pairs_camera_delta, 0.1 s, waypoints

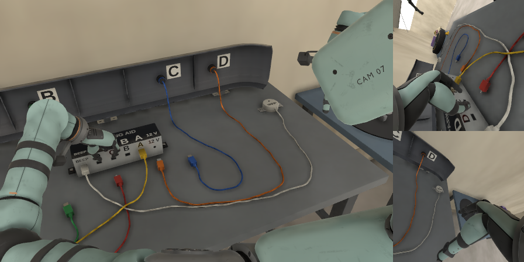R 291 -75 696, 2 80 60, 35 -57 75, 81, tips 13 -10 103, 18 89 104, 3 90 105. L -235 66 816, -10 60 80, -93 23 -29, 13, tips 13 -21 104, 13 -58 106, 6 -36 62. Camera 619, -2 -80 -60

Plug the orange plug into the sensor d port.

R: position x=+0 y=+0 z=+0 rotation rx=-0.2 ry=-0.6 rz=+0.1 | L: position x=+27 y=-3 z=+6 rotation rx=+0.6 ry=-1.5 rz=-1.2 grip=+1 thumb thumb_x=+1 thumb_y=+1 thumb_z=-1 index index_x=+0 index_y=+0 index_z=-1 middle middle_x=+0 middle_y=+0 middle_z=+0
